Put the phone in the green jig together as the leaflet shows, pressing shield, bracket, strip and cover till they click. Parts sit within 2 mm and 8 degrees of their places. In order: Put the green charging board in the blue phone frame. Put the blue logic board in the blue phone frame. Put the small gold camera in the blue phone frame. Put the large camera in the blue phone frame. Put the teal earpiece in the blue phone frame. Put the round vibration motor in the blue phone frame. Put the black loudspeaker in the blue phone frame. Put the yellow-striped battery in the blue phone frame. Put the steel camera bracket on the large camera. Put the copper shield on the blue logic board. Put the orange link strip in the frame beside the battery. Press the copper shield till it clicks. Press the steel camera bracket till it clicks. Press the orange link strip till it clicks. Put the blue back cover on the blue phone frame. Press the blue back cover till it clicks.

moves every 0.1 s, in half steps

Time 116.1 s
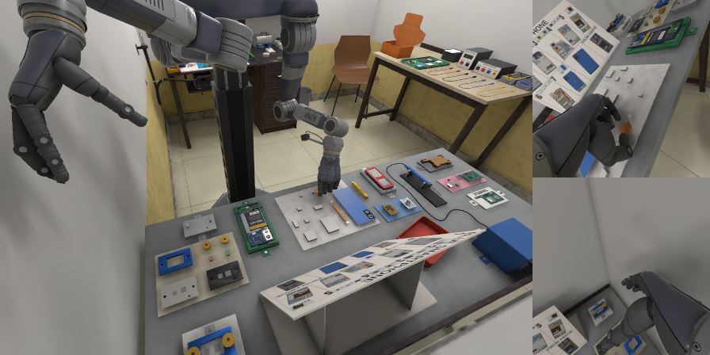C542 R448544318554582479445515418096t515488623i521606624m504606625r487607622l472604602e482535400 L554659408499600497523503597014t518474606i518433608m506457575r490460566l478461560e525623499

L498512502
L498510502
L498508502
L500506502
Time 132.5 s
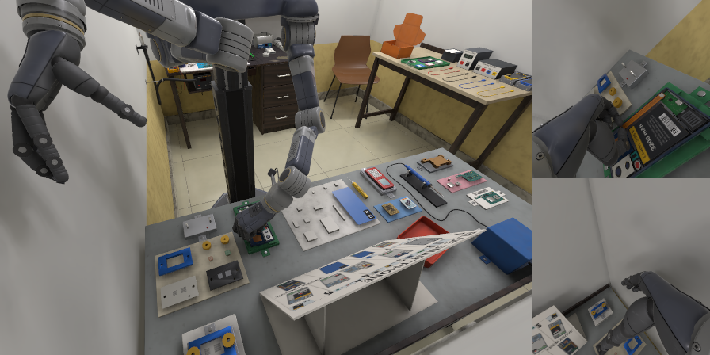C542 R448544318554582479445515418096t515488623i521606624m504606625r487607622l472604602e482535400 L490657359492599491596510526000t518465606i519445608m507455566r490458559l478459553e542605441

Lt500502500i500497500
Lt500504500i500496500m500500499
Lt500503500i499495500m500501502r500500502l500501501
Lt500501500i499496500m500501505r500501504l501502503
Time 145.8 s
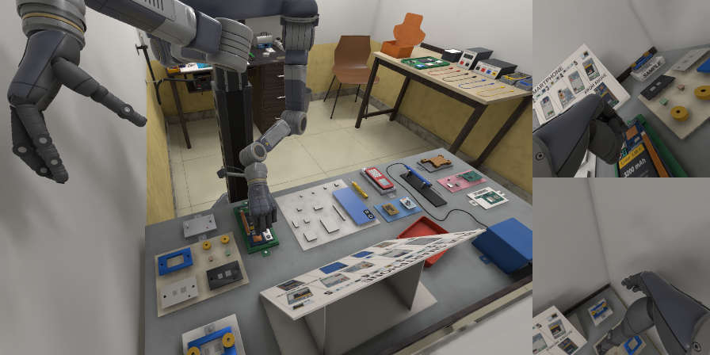C542 R448544318554582479445515418096t515488623i521606624m504606625r487607622l472604602e482535400 L498651357506593464482537591000t521456580i517453624m506456574r490460566l477461560e531621467

Li500501500
L500494502498508500500i500499500
L502490502498516500500
L502498502500522500500
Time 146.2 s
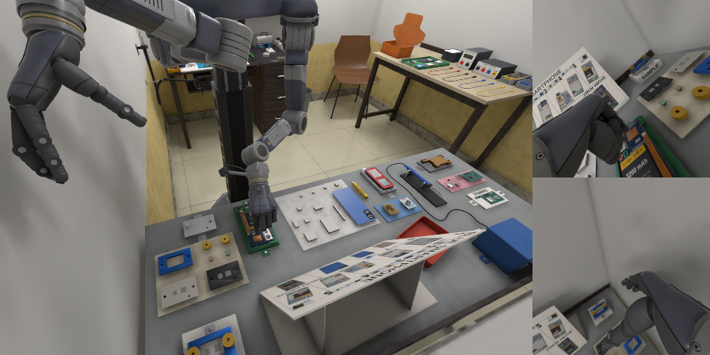C542 R448544318554582479445515418096t515488623i521606624m504606625r487607622l472604602e482535400 L498650357504593463488537592000t521456580i518454624m506456574r490460566l477461560e531621469

L502508502500522500500
L502516502498516500500i500498501
L500520502498508500500
L500516502
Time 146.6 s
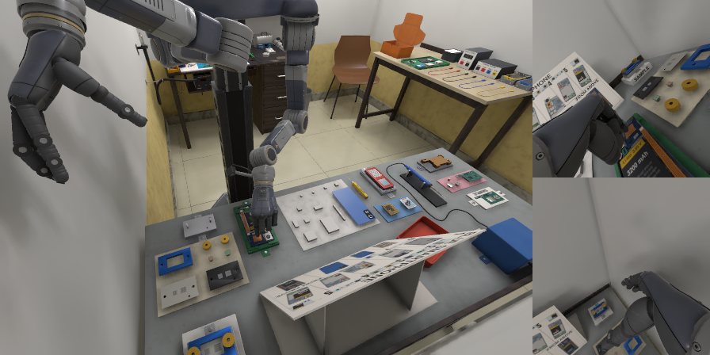C542 R448544318554582479445515418096t515488623i521606624m504606625r487607622l472604602e482535400 L498653357500593462499538593000t521456580i518453624m506456574r490460566l477461560e533622471

L500508502
L500504502
L500502502
L500502502500492500500
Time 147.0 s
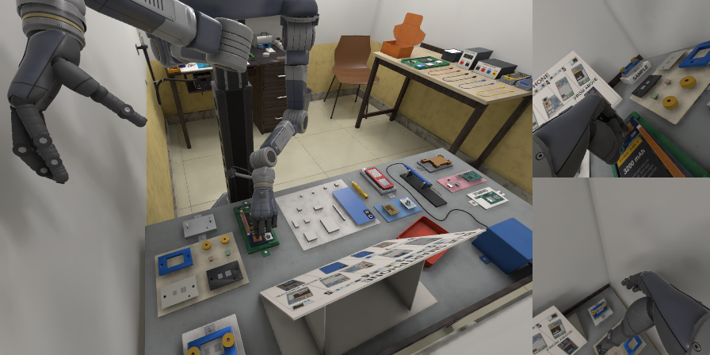C542 R448544318554582479445515418096t515488623i521606624m504606625r487607622l472604602e482535400 L498654357500593462499538593000t521456580i518453624m506456574r490460566l477461560e533622471

L500500502500484500500i499499500
L498500502500480500500
L498500502500480500500
L498500502500488500500
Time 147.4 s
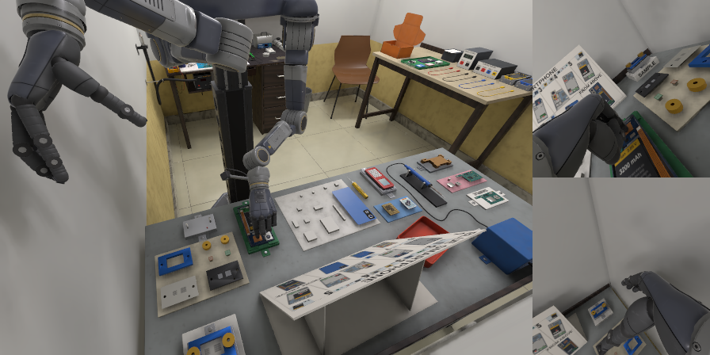C542 R448544318554582479445515418096t515488623i521606624m504606625r487607622l472604602e482535400 L498654357504593462488538592000t521456580i517453624m506456574r490460566l477461560e531621469

L500502502
L502508504i499497501
L502516506
L504526506
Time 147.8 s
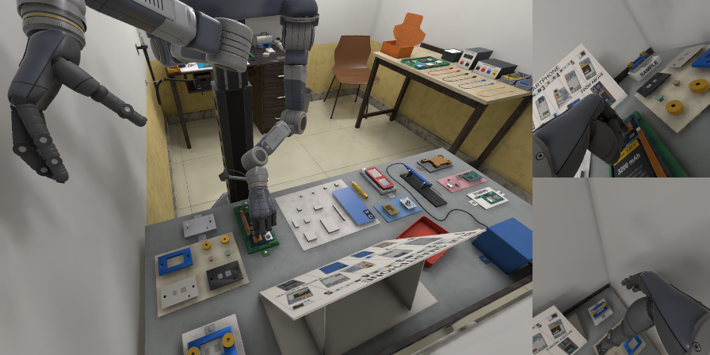C542 R448543318554582479445515418096t515488623i521606624m504606625r487607622l472604602e482535400 L497654357505592462485539591000t521456580i517452624m506456574r490460566l477461560e531621469

L504536506
L506544506
L506550506
L506550504508498498500
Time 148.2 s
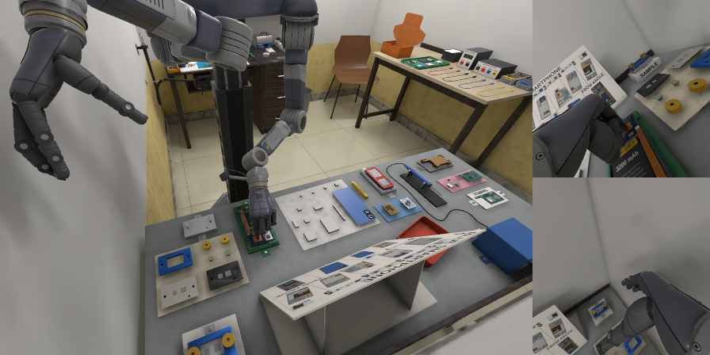C542 R448543319554582479445515418096t515488623i521606624m504606625r487607622l472604602e482535400 L497655358505591459485541590000t521456580i517451625m506456574r490460566l477461560e531621470

L506546504
L506534502
L504522500
L504510498i500501499
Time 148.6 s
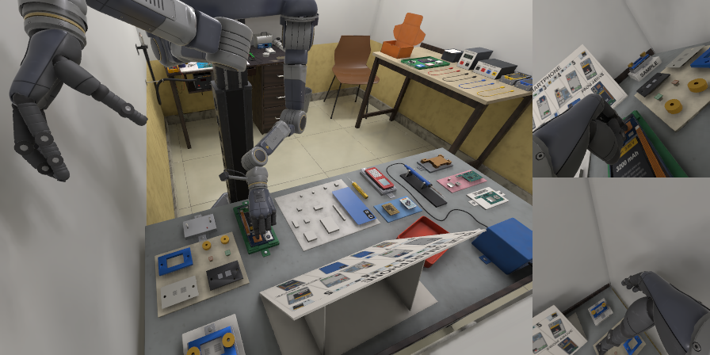C542 R448544319554582479445515418096t515488623i521606624m504606625r487607622l472604602e482535400 L497655358505592460485540590000t521456580i517450625m506456574r490460566l477461560e531621469

L502500500
R500498502 L502490500
L500480502
L500476502
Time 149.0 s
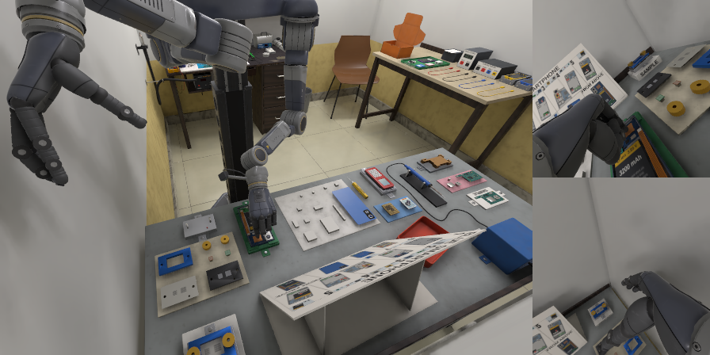C542 R448544318554582479445515418096t515488623i521606624m504606625r487607622l472604602e482535400 L498653357506593463485537592000t521456580i517454624m506456574r490460566l477461560e531621468

L500482504i500498501
L500490502
hold
hold
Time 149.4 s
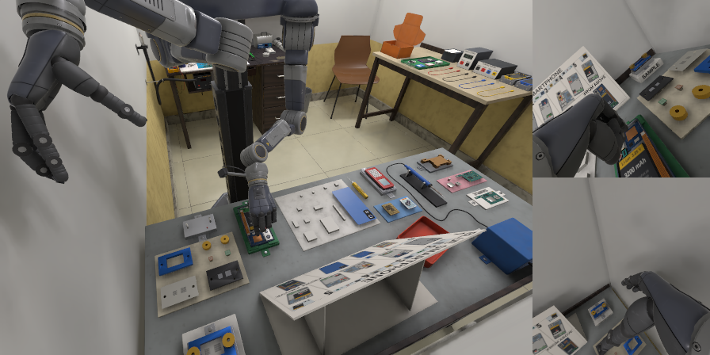C542 R448544318554582479445515418096t515488623i521606624m504606625r487607622l472604602e482535400 L497651357506593463485537591000t521456580i518453624m506456574r490460566l477461560e531621468

hold
L504492502506496502500
L508486502514492502500e502490474
L512484504520490504500
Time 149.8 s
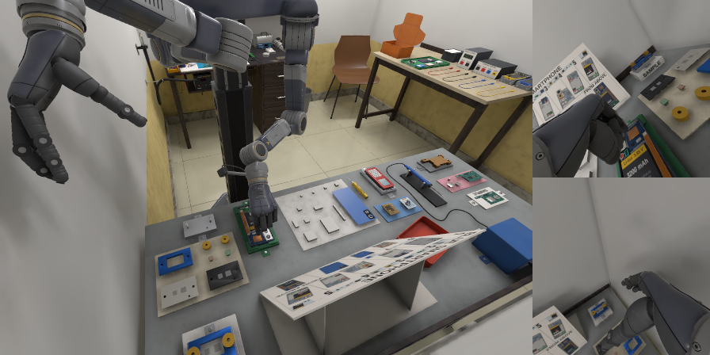C542 R448544318554582479445515418096t515488623i521606624m504606625r487607622l472604602e482535400 L498649357506595468482532593000t521456580i518452625m506456574r490460566l477461560e531620466

L520486506526488506500
L524494508528486506500
L524502510528486506500
L520510508526488506500
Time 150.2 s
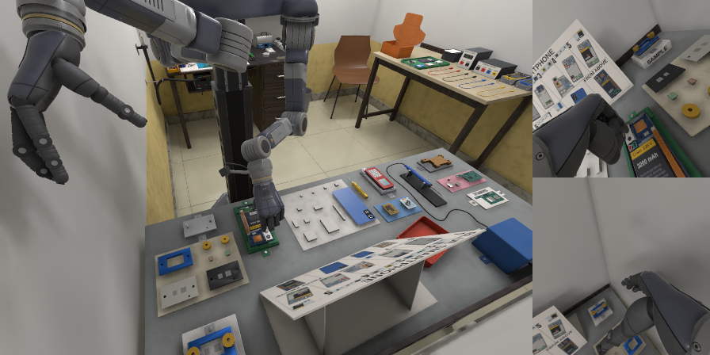C542 R448544318554582479445515418096t515488623i521606624m504606625r487607622l472604602e482535400 L503648359503599488471512595000t521456580i518452625m506456574r490460566l477461560e530617459

L514512504520490506500
L508516502514492504500
L502520502
L500516502502500502500
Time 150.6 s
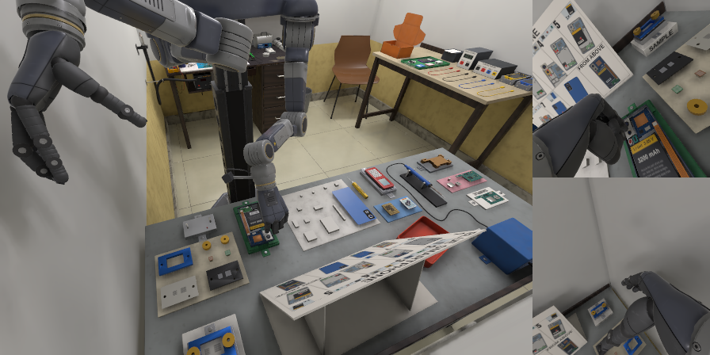C542 R448544318554582479445515418096t515488623i521606624m504606625r487607622l472604602e482535400 L505652360500600500465500594000t521456580i518452625m506456574r490460566l477461560e529616455

L500514504
L502512504
L502516506
L502524506
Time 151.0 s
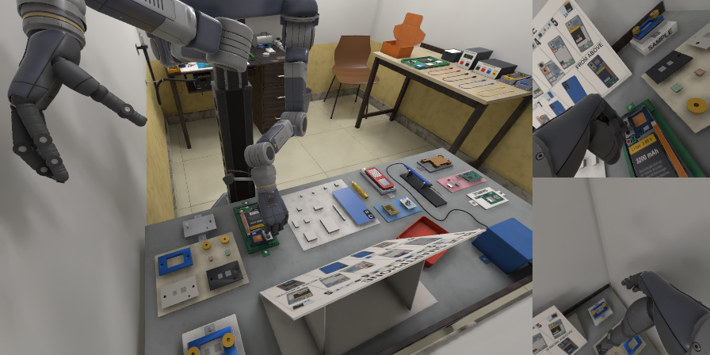C542 R448544318554582479445515418096t515488623i521606624m504606625r487607622l472604602e482535400 L505653360499600499466501594000t521456580i518454624m506456574r490460566l477461560e529616456

L502530508i499498501
L502534512
L502538512i499495502
L502540514i499495502
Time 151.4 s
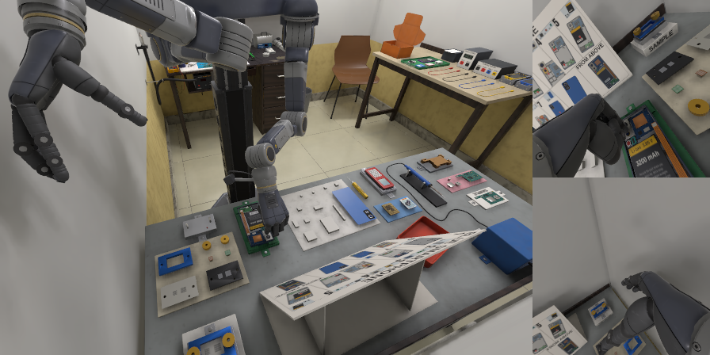C542 R448544318554582479445515418096t515488623i521606624m504606625r487607622l472604602e482535400 L505654359499600497466502594000t521456580i518456623m506456574r490460566l477461560e530616456

L502536516
L500528514i498493502
L500518512i498492503
L500510510i498493502
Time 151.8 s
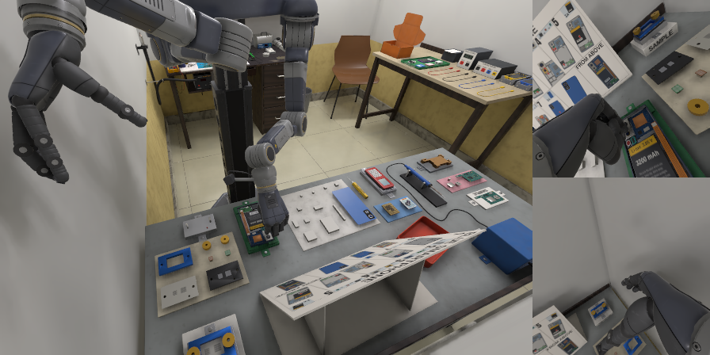C542 R448544318554582479445515418096t515488623i521606624m504606625r487607622l472604602e482535400 L505654359499600498466501594000t521456580i518454624m506456574r490460566l477461560e530616456

L500504508i499495502
L500498506i498493502
L502490504498500498500
L502484504486498494500
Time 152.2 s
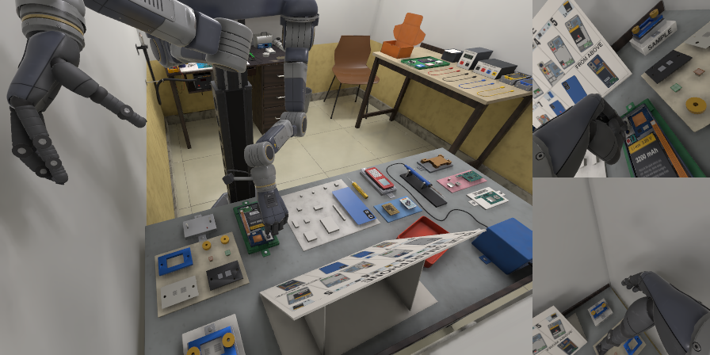C542 R448544318554582479445515418096t515488623i521606624m504606625r487607622l472604602e482535400 L505653360500600499466501594000t521456580i517448626m506456574r490460566l477461560e529616456

L498480506476498490500i500502499
L496480510470500490500i501504499
L498482510470500490500i501504499
L500486508470500490500
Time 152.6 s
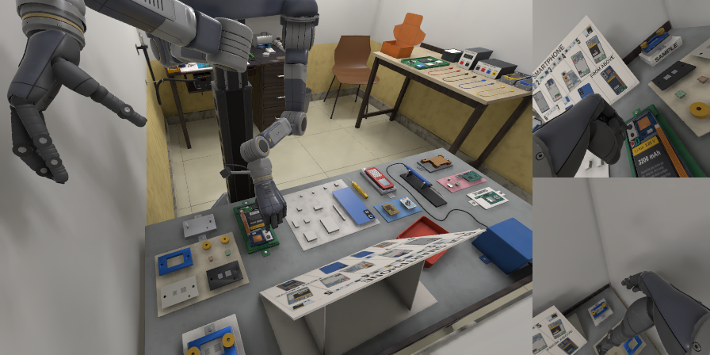C542 R448544318554582479445515418096t515488623i521606624m504606625r487607622l472604602e482535400 L505649361508597479466522591000t521456580i517450625m506456574r490460566l477461560e530619464

L498490506472502490500
L498494504482500494500i500501500
hold
hold
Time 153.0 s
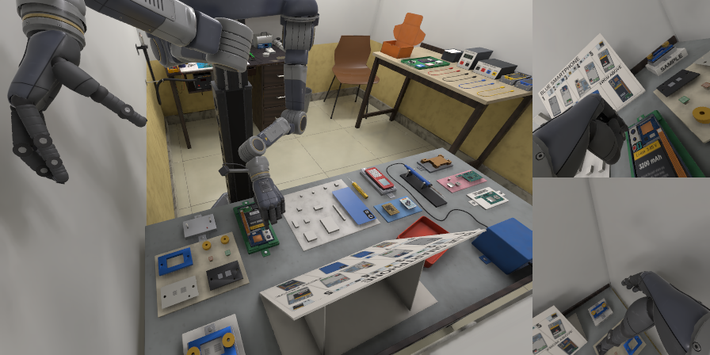C542 R448544318554582479445515418096t515488623i521606624m504606625r487607622l472604602e482535400 L504647361512593466467536587000t521456580i517452625m506456574r490460566l477461560e531621468

hold
L500494502506508502500
L500486504510518506500
L496480506512524508500
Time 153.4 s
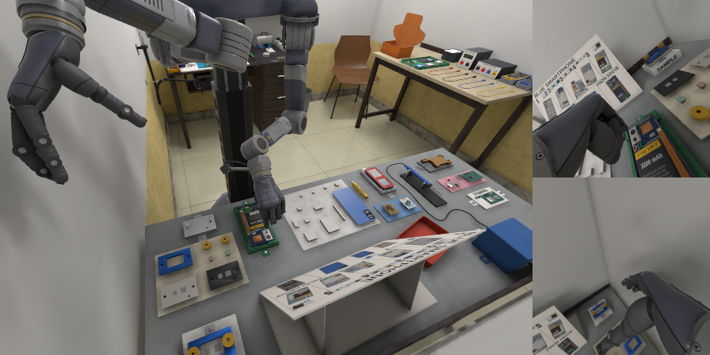C542 R448544318554582479445515418096t515488623i521606624m504606625r487607622l472604602e482535400 L504646361510594468471533590000t521456580i517452625m506456574r490460566l477461560e531621469

L490482510516528508500
L482484512518530506500
L476488516516530504500
L470492522512532502500
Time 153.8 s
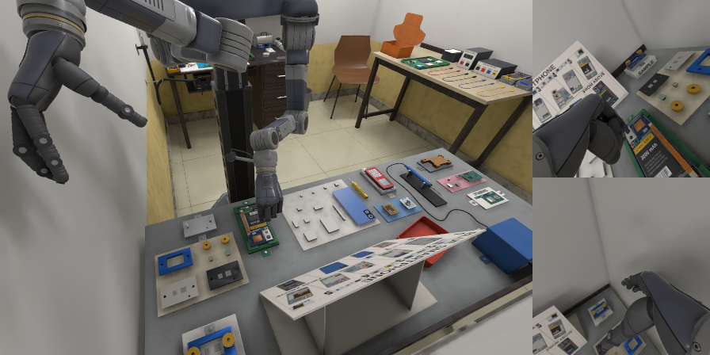C542 R448544318554582479445515418096t515488623i521606624m504606625r487607622l472604602e482535400 L500643364498598480492519598000t521456580i517452625m506456574r490460566l477461560e533620467

L466496524506534500500
L466504526496532498500
L468512526488530498500
L472520524482530500500
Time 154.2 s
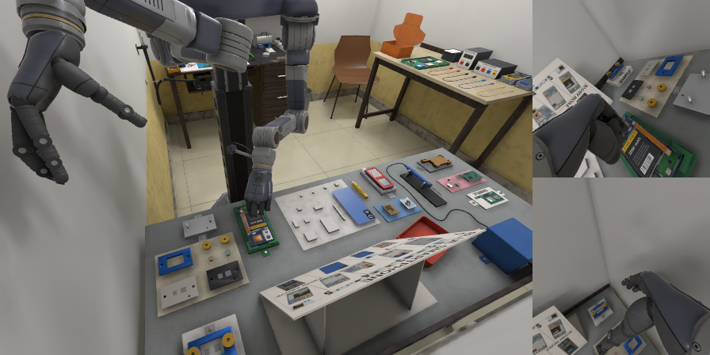C542 R448544318554582479445515418096t515488623i521606624m504606625r487607622l472604602e482535400 L492644369494598480517521596000t521456580i517452625m506456574r490460566l477461560e534621471

L478524522480530502500
L484528518482528504500
L492530510484524506500
L498528506488516504500
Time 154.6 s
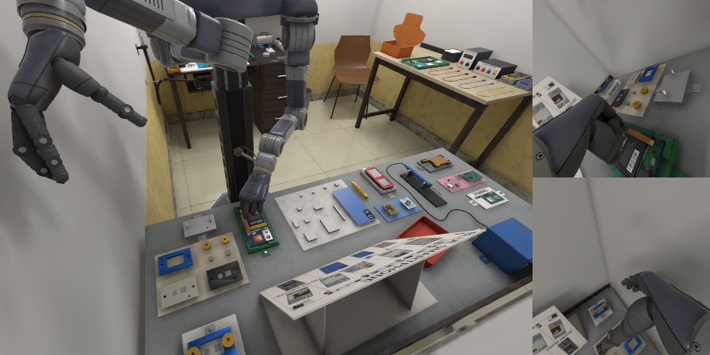C542 R448544318554582479445515418096t515488623i521606624m504606625r487607622l472604602e482535400 L488650371487594468536534587000t521456580i517452625m506456574r490460566l477461560e534623481

L500526504494508502500
L500520502498504502500
L500512502
L500512504
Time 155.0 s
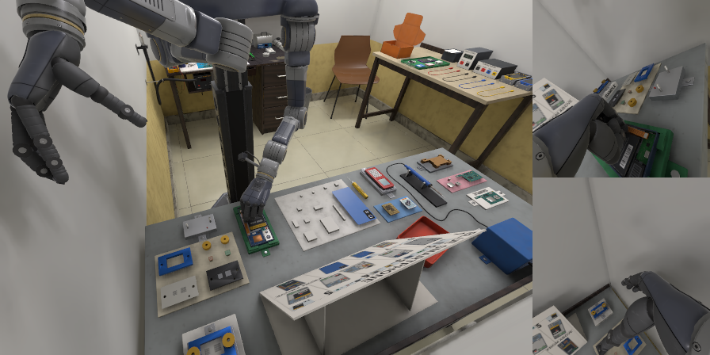C542 R448544318554582479445515418096t515488623i521606624m504606625r487607622l472604602e482535400 L488654371484593466539537584000t521456580i517452625m506456574r490460566l477461560e534623483

L500514506
L502522506
L502530506
L504534506
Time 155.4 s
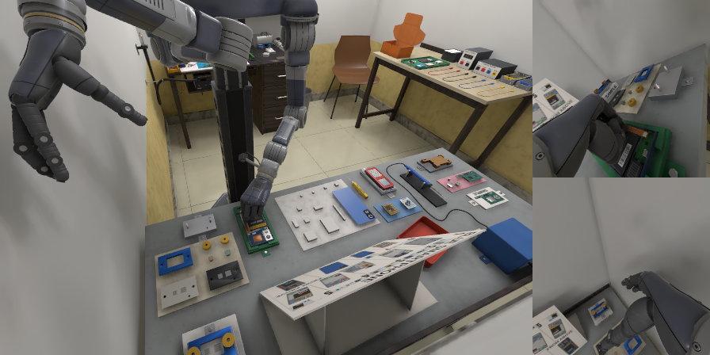C542 R448543319554582479445515418096t515488623i521606624m504606625r487607622l472604602e482535400 L488654372483592464538540583000t521456580i517451625m506456574r490460566l477461560e534623483

L504540506i500502499
hold
hold
L502528504i500504499
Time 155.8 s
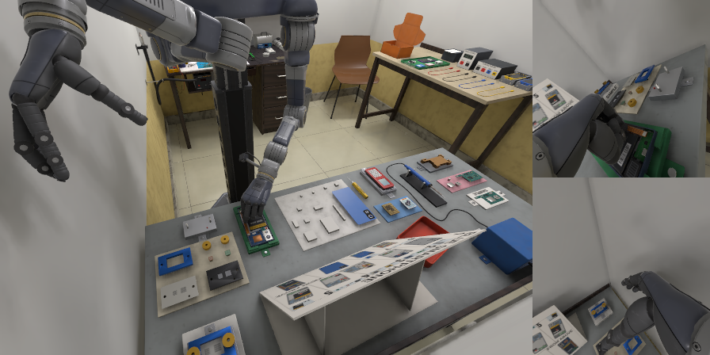C542 R448543319554582479445515418096t515488623i521606624m504606625r487607622l472604602e482535400 L488654372482591463538541583000t521456580i517450625m506456574r490460566l477461560e534623484

L502518502
L500508500
L500498500i501504498
L500482502i500504499
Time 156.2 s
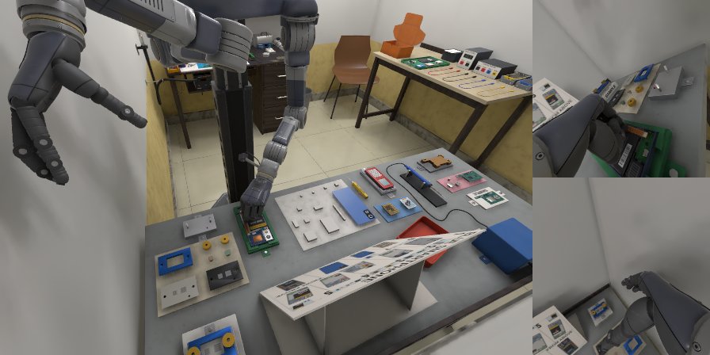C542 R448544318554582479445515418096t515488623i521606624m504606625r487607622l472604602e482535400 L488654372483592466539538584000t521456580i517451625m506456574r490460566l477461560e534624483

L500464502
L500448502i500499501
L500446502i500498501
L500466502
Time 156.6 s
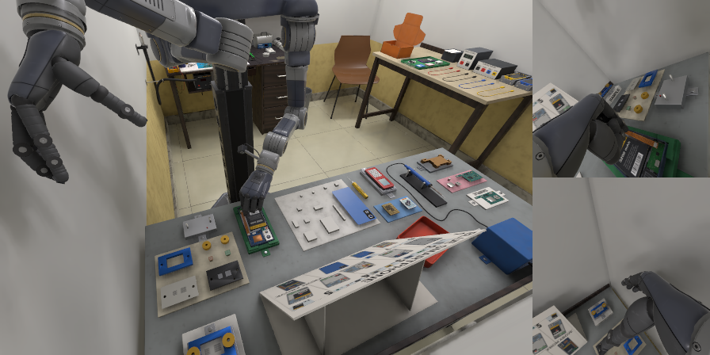C542 R448544318554582479445515418096t515488623i521606624m504606625r487607622l472604602e482535400 L488645372484593466539537584000t521456580i517453624m506456574r490460566l477461560e534623481

hold
hold
hold
hold
Lt500500507i499491502
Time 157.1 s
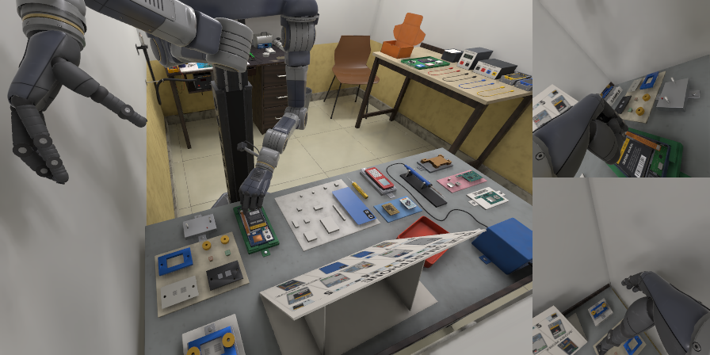C542 R448544318554582479445515418096t515488623i521606624m504606625r487607622l472604602e482535400 L488643371484593466539537584000t521456580i518452625m506456574r490460566l477461560e534623481

Lt498508528i497477504
Lt496531543i497456503l501500500
Lt494553535i498454500
Lt496549517i500460495
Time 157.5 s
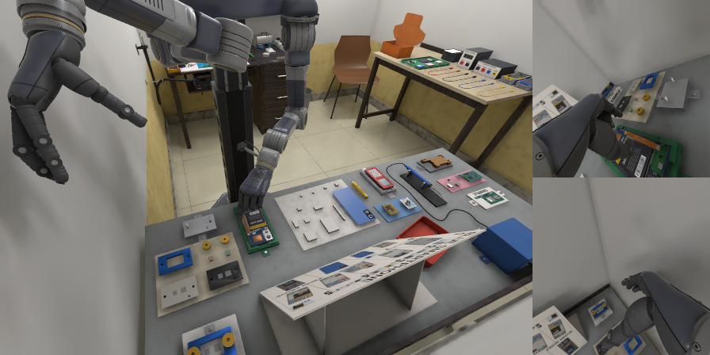C542 R448544318554582479445515418096t515488623i521606624m504606625r487607622l472604602e482535400 L488643371484593466539537584044t516493625i515410628m506456574r490460566l478461560e534623481

Lt499526502l501500500
Lt500510498
Lt500504499
hold
hold
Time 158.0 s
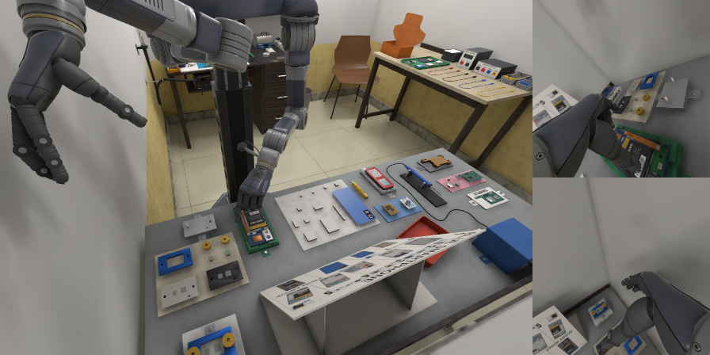C542 R448544318554582479445515418096t515488623i521606624m504606625r487607622l472604602e482535400 L488643371484593466539537584070t515512623i515398625m506456574r490460566l479461560e534623481

L508488504500506496500t500496501i500505501
L520476506498514490500t500496501
L540474510498518486500t500493501i500504500
L562476517496520486500t500495501r500500499l500500499
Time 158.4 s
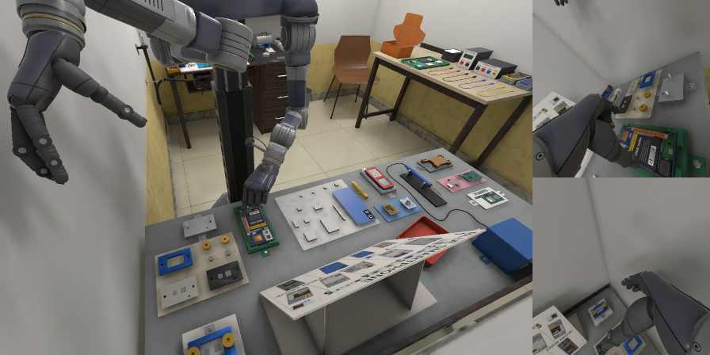C542 R448544318554582479445515418096t515488623i521606624m504606625r487607622l472604602e482535400 L495639373488594467550534579060t515506624i515407627m506456574r490460566l479461560e535623480

L584480521494518484500t500497500i500495498r500500499
L598486523494518484500t500498501
L602490523494518484500t500494501i500499500m500500498r500500499l501499499
L602494523494516482500t499500500i500495499m501500500r500500501l501500501
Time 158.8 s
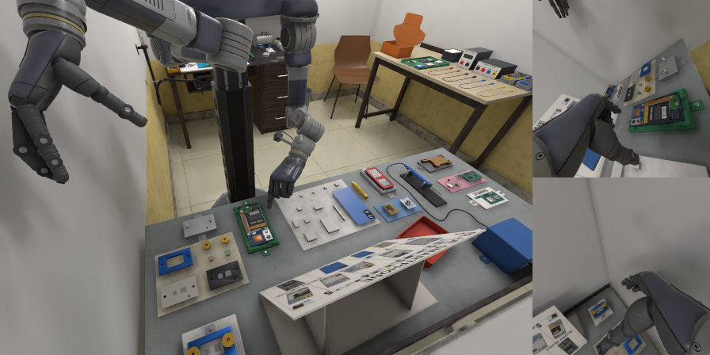C542 R448544318554582479445515418096t515488623i521606624m504606625r487607622l472604602e482535400 L516636378495593463564531570055t515501625i516406627m506456573r490460565l479461559e535623484

L604498523496514482500t500496500i500497499m500500499r500499500l501500500
L604502525498514482500t500494500i500502500m500500497r500499498l500500498
L604504523500514482500t500490501i500508501r500500497l501500497
L602506523502514482500t500503499i500497499m500500502r500500501l500500501
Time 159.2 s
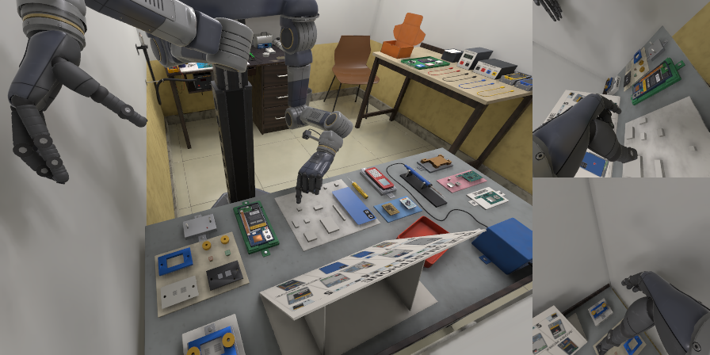C542 R448544318554582479445515418096t515488623i521606624m504606625r487607622l472604602e482535400 L537636382502593462574524563050t515496626i516407627m506456571r490459564l479461557e537623483

L602510523506514484500t500508499i500496499r500500502l500500502
L602514521508514486500m500500503r500500502l500500502
L602520521508516488500r500500501e550488471
L600524521508518488500
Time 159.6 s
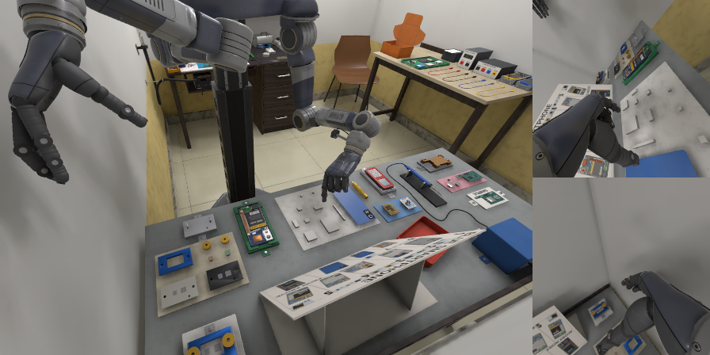C542 R448544318554582479445515418096t515488623i521606624m504606625r487607622l472604602e482535400 L563641388508594466584512553059t515504625i515403626m506457574r490460566l479461559e545621478

L592530521508518488500
L578536519506520490500
L558542515502520492500
L538542510500518492500
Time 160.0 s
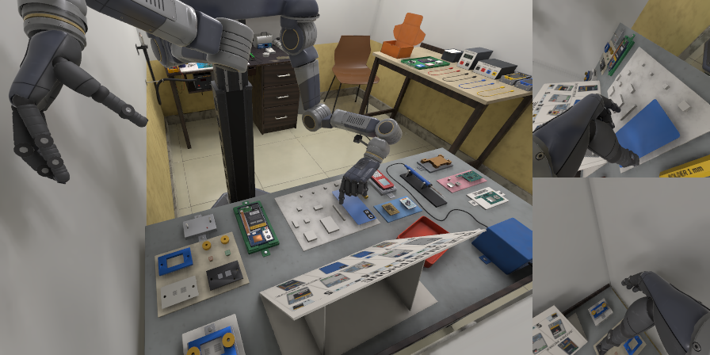C542 R449544318553582479445515418096t515488623i521606624m504606625r487607622l472604602e482535400 L579649391509594468592505540059t515504625i515403626m506457574r490460566l479461559e554618473

L518534506500512494500
L504522502500506496500
L498510502
hold
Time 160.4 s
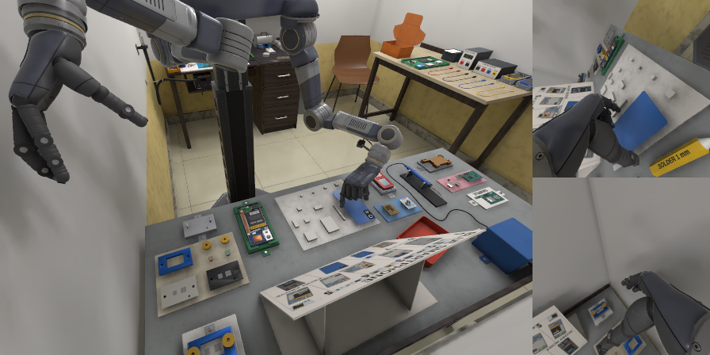C542 R449544318553582479445515418096t515488623i521606624m504606625r487607622l472604602e482535400 L580654392510594468593503536059t515504625i515403626m506457574r490460566l479461559e556618473

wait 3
L498500500
L498498500
L498498500
hold
hold
L498504500
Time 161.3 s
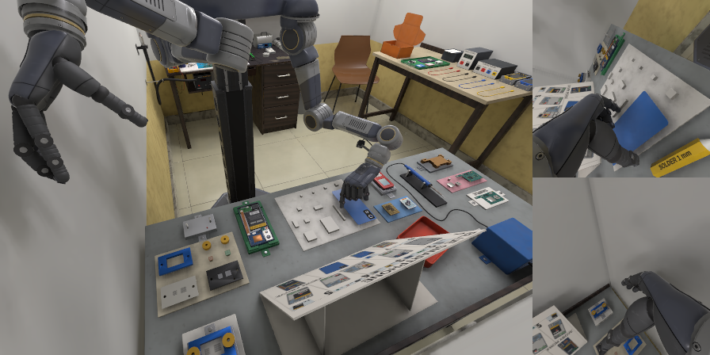C542 R448544318553582479445515418096t515488623i521606624m504606625r487607622l472604602e482535400 L580654391510594468593502536059t515504625i515403626m506457574r490460566l479461559e556618473

L498510500
L498512502500502500500
L500510502
L500506502
